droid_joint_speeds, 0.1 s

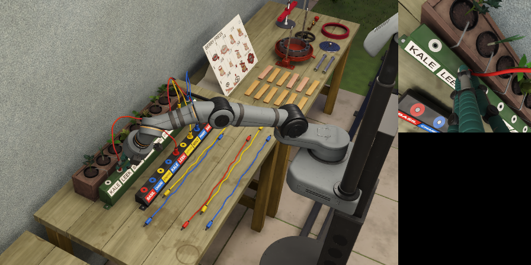R joints -16 -25 67 40 -40 62 -55, 735 383 106, 49 1 -87, 87 1 49, 16. Torso joints 754. Base. Camera -121 1398 1417, 35 -67 -66, -87 -49 3

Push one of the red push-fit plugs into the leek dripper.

[0.02, -0.03, -0.01, 0.03, 0.00, -0.02, 0.02, 0.95, 0.000, 0.000, 0.000, 0.00]
